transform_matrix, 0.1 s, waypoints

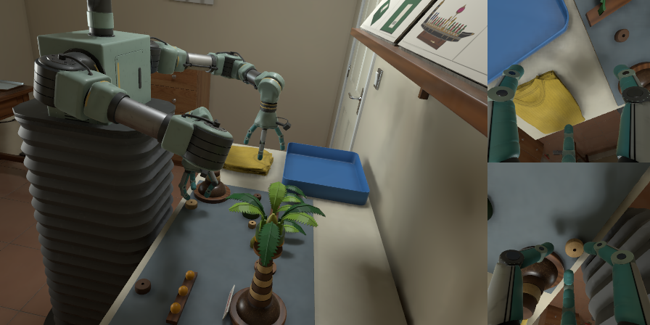R 305 18 68, 0 0 -100, -100 0 0, 54, tips 0 -35 146, 30 17 147, -31 18 147. L 480 293 141, 0 0 -100, 0 -100 0, 142, tips 0 82 147, 71 -41 147, -71 -41 147. Base. Camera 571 -909 648, -12 89 -43, 98 18 10
right matrix: 0.004 -1.000 0.002 0.305 -1.000 -0.004 0.003 0.018 -0.003 -0.002 -1.000 0.068; gripper: 0.054; thumb: 0.000 -0.035 0.146; index: 0.030 0.017 0.147; middle: -0.031 0.018 0.147
left matrix: 1.000 0.001 -0.001 0.480 0.001 -1.000 -0.002 0.293 -0.001 0.002 -1.000 0.141; gripper: 0.142; thumb: 0.000 0.082 0.147; index: 0.071 -0.041 0.147; middle: -0.071 -0.041 0.147
base: 0.000 0.000 0.000

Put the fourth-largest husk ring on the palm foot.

right matrix: 0.002 -1.000 -0.001 0.304 -1.000 -0.002 0.003 0.019 -0.003 0.001 -1.000 0.060; thumb: 0.000 -0.035 0.147; middle: -0.030 0.018 0.147
left matrix: 1.000 0.001 0.000 0.480 0.001 -1.000 -0.001 0.293 0.000 0.001 -1.000 0.141
